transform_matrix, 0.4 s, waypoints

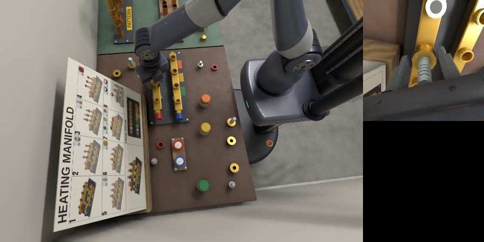R 545 -26 108, -1 0 -100, -88 -47 1, 44. Base. Camera 507 369 801, -6 -31 -95, -99 12 3
matrix: 0.467 -0.884 -0.007 0.545 -0.884 -0.467 -0.004 -0.026 0.000 0.008 -1.000 0.108; gripper: 0.044
base: 0.000 0.000 0.000

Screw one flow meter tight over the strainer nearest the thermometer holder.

matrix: 0.979 -0.204 -0.001 0.544 -0.204 -0.979 -0.002 -0.026 -0.001 0.002 -1.000 0.108
